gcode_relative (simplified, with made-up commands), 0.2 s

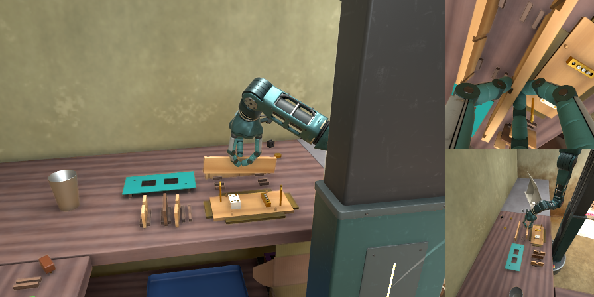R 283 199 102, 10 12 -99, -100 0 -10, 9, tips 0 -19 153, 9 5 150, -8 5 153. Base. Camera -621 358 534, 91 -11 -39, -13 -99 -3

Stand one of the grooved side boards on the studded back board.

G91 G1 X-35.2 Y5.3 Z11.3 A5.6 B-3.7 C-0.6 S0.2
M100 (middle) -1.3 -0.7 0.5
